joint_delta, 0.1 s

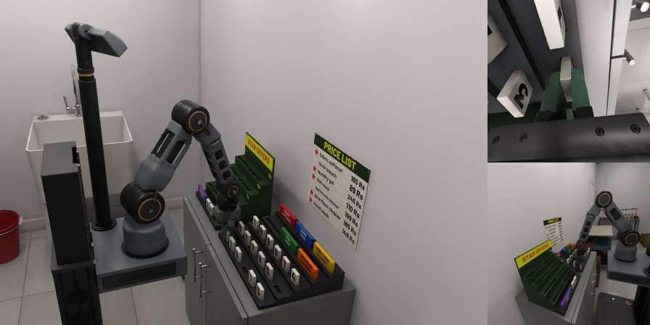R joints -15 29 130 1 21 -75, 385 88 55, 0 1 -100, -100 1 0, 11. Torso joints 523. Base. Camera -90 -1188 978, 35 84 -42, 93 -37 4

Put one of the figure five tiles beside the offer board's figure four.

R500492502500507500489 B500500500
